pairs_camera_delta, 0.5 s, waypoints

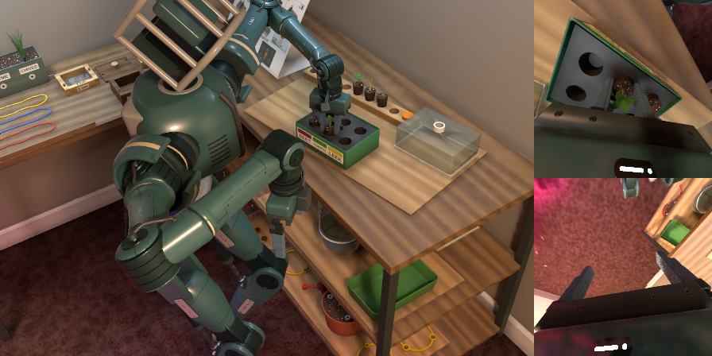R 44 104 1207, 7 74 67, 31 -66 69, 110. L 187 -149 1784, 7 74 67, -89 -25 37, 34. Base. Camera 1191, -7 -74 -67

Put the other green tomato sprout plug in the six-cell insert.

L: position x=+0 y=-8 z=-6 grip=+15 | base forward=+0 left=+0 turn_left=+0.0
